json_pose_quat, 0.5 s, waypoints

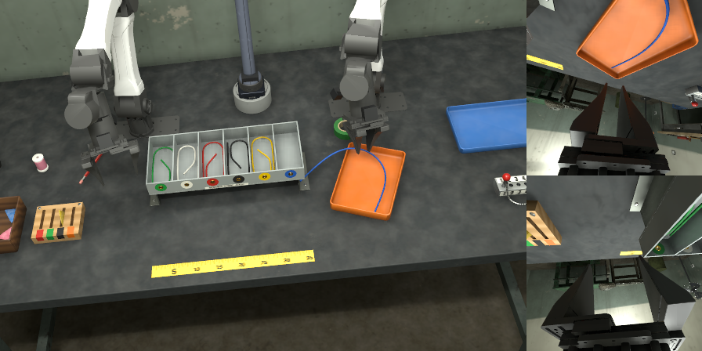R 325 -312 120, 54 15 -83, -27 96 0, 75. L 320 240 123, 51 7 -86, -18 98 -2, 22. Camera 1309 38 1225, -65 -2 -76, 7 99 -8
{"right": {"position": [0.325, -0.312, 0.120], "rotation": [0.292, -0.129, 0.947, 0.041], "gripper": 0.075}, "left": {"position": [0.320, 0.240, 0.123], "rotation": [0.265, -0.092, 0.960, 0.013], "gripper": 0.022}}

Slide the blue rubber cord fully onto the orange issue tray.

{"left": {"position": [0.262, 0.199, 0.099], "rotation": [0.233, 0.170, 0.955, -0.069], "gripper": 0.027}}
